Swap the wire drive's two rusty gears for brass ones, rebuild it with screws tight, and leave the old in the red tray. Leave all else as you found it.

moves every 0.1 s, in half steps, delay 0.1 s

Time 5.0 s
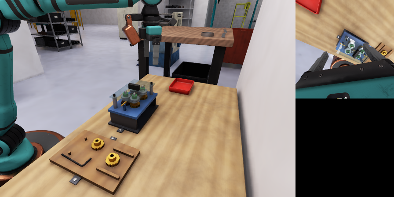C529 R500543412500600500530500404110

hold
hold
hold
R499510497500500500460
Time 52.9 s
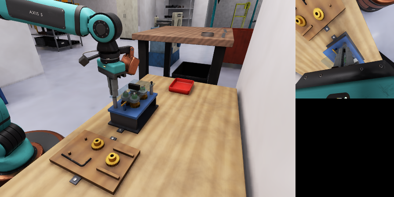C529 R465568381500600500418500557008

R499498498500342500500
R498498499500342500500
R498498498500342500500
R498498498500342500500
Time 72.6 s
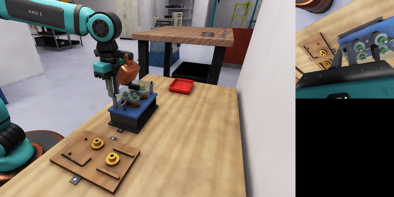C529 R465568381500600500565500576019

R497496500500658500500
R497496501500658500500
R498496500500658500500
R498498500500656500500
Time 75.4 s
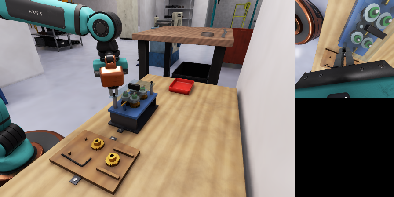C529 R465567381500600500590500543009

R498496499500354500500
R498498499500368500500
R499498499500406500500
hold
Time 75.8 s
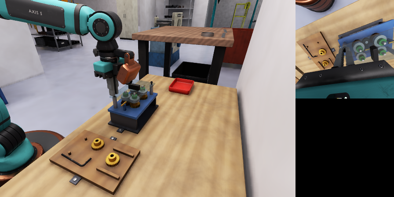C529 R465567381500600500541500591009

hold
hold
hold
hold
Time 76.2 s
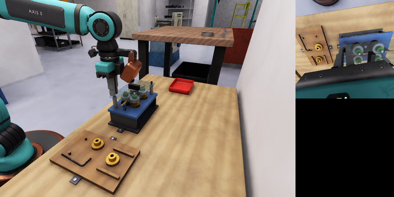C529 R465567381500600500532500595009

R497498499500500500511
hold
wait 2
R498492501
R498482501
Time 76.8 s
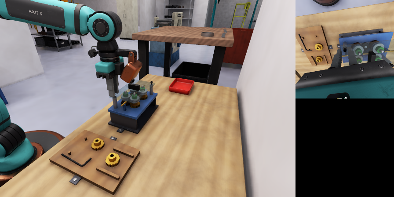C529 R465567381500600500532500595020

R501468502
R506458506499502498500
R521454518499504498516
R547462539500508500500
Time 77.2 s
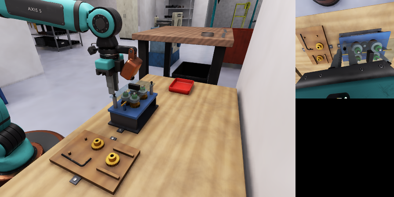C529 R465563382500600500532500595020

R571474558500512500500
R586492569500514500500
R583508569502514499500
R564524552502512499500
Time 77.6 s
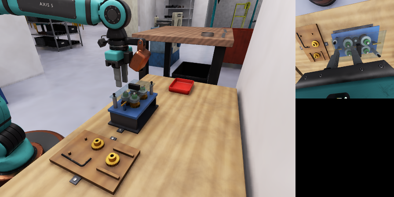C529 R474559389500600500537500593036

R540536533
R518540516
R505536506
R500524500
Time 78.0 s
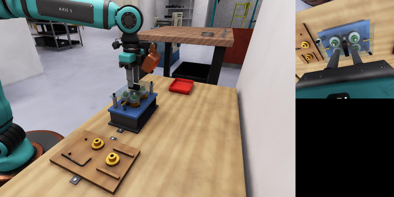C529 R482564395500600500541500591036

R497512499
hold
hold
R497498499500500500464
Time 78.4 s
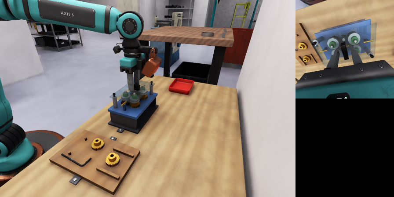C529 R483567396500600500542500591036

hold
hold
hold
hold
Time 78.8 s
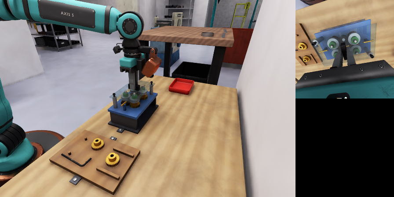C529 R483568396500600500542500591013

hold
R499496498
R499492498
R499488498
R497484499
R497484499
R497482499
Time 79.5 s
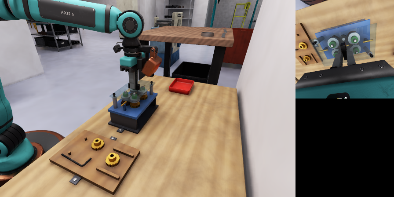C529 R483566396500600500542500591013

R497484499
hold
hold
hold
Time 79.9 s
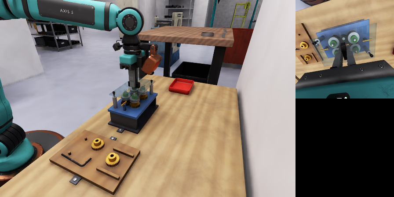C529 R483565396500600500542500591013

R497484499
R501472497
R516462491
R537460481
R571470468
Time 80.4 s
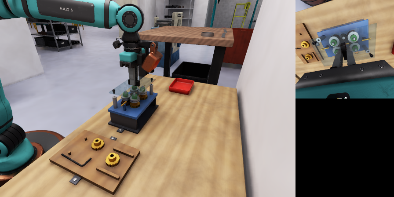C529 R483562395500600500542500591013

R598480455
R616488447
R623496442
R619508443
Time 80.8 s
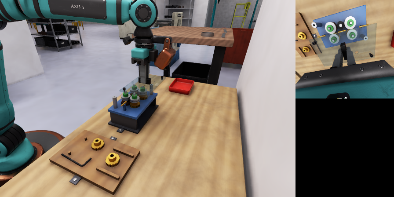C529 R499558389500600500542500591013

R608528448
R585560459
R558588469
R532614483
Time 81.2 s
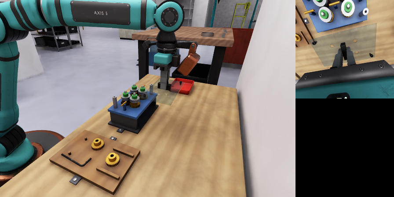C529 R515564381499600500542500591013

R512626492
R503632497
R497628499
R497606499
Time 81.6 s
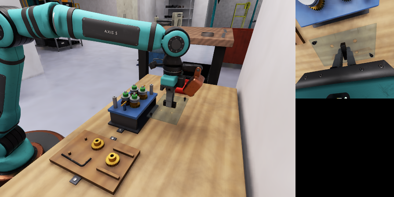C529 R518583380500600500542500591013

R496582500
R497554499
R497534499
hold
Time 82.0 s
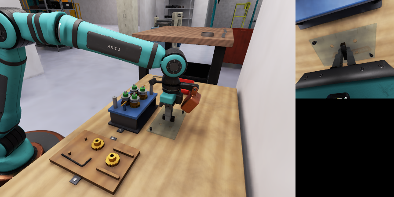C529 R518596380500600500542500591013

R497506499
hold
hold
hold
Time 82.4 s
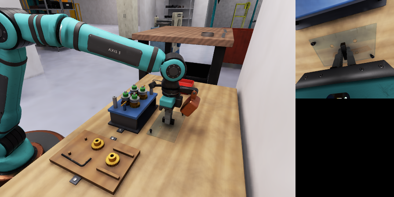C529 R518598380500600500542500591013

hold
R497498499500500500523
hold
hold
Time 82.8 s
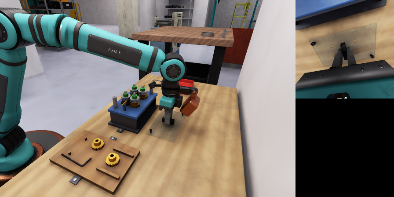C529 R518598380500600500542500591026

hold
R500490500
R500476500
R498450501
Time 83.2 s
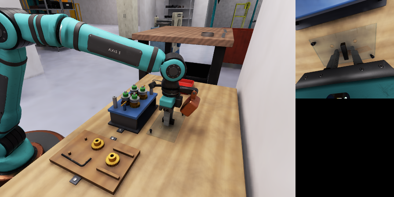C529 R518598380500600500542500591036

R497418499
R497390499
R497370499
R492362502
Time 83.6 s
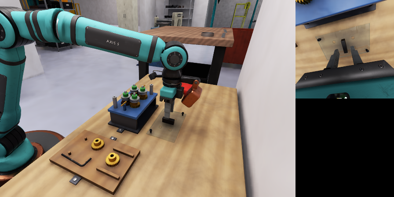C529 R518587380500600500542500591036

R484362507
R464378523500500500516
R441404540
R417436558
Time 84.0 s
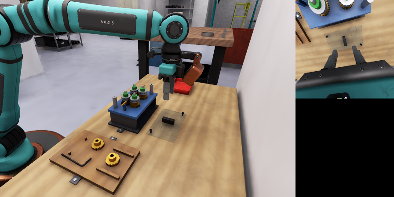C529 R516567382500600500542500591052

R396462572
R386482578
R380492584
R383500582
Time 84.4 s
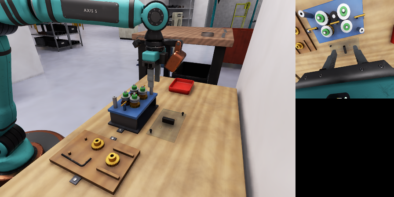C529 R498561394500600500542500591052

R390508577
R410520563
R438534542
R464548523
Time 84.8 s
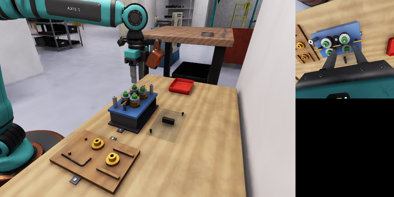C529 R485562404500600500542500591052

R483560510
R491562504
R496556500
R497540499
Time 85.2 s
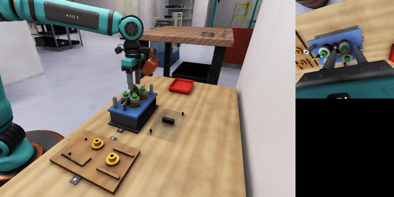C529 R482573406500600500542500591052

R497522499
hold
hold
hold
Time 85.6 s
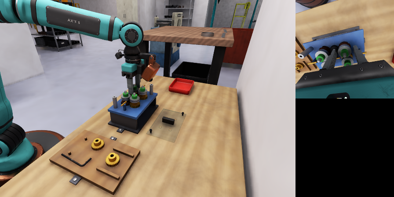C529 R482576406500600500542500591052

R499498498500500500495
hold
R497498499500500500495
R497496499
R497496499499500498495
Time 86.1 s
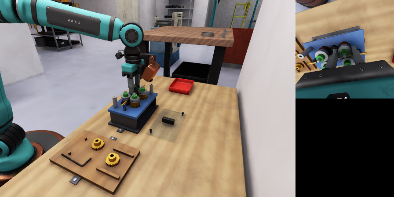C529 R482576406500600500542500591043

hold
R497496499500500500495
hold
hold
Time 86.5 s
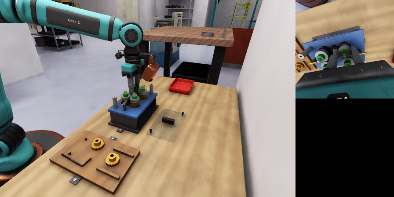C529 R482576406500600500542500591039

hold
R497486499
R497476499
R497456499
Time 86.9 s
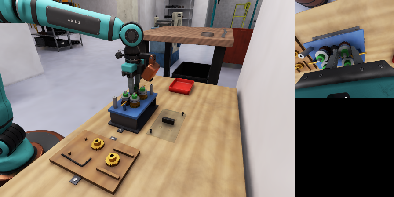C529 R482575406500600500542500591039

R497442499
R498434501
R502434504
R512444521
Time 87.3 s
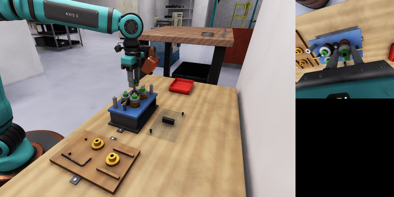C529 R482567406500600500542500591039

R525456541
R544472572
R559482596
R568490614
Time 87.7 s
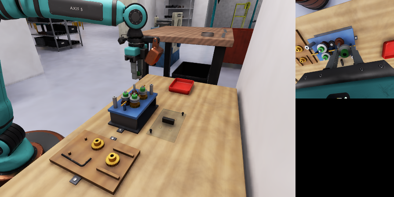C529 R486561413500600500542500591039

R572498619
R566512611
R557530597
R542558573
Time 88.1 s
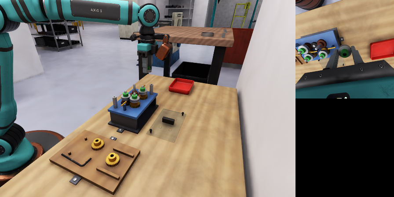C529 R497562431499600499542501591039

R529584548
R515610528
R506628513
R502632504
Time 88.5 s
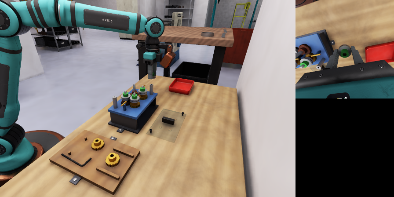C529 R502578439499600500542500591039

R497626499
R497604499
R497582497
R497554499
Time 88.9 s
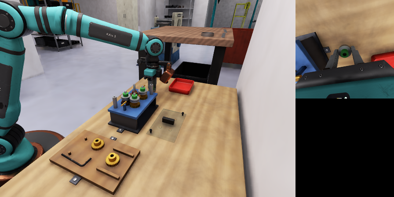C529 R502596439499600500542500591039

R497534499
R497516499
hold
hold
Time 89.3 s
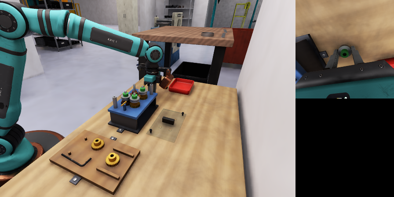C529 R502601439500600500542500591039

hold
R497498499500500500513
hold
hold
hold
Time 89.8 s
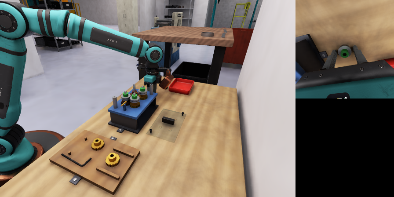C529 R502601439500600500542500591052

R497494499
R497482499
R497464499
R499432498
R499402498
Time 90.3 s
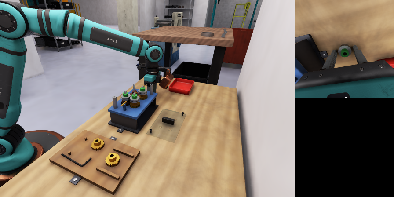C529 R502599439499600500542500591052

R497376499
R497362499
R495358494
R488362483500500500495
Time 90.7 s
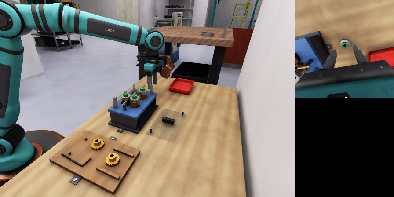C529 R502580439500600500542500591052

R473382460
R457408434500500500495
R440442407
R429470389500500500495
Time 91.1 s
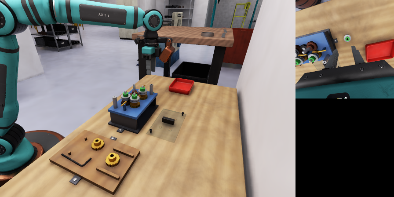C529 R499563433500600500542500591043

R423486379
R421498380
R429510394
R443524414
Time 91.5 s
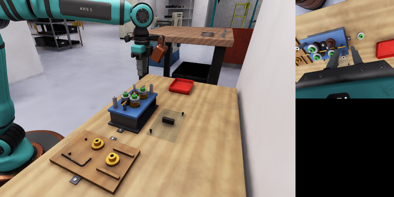C529 R489561417500600500542500591038

R463540444
R480554470
R492562486
R496566495
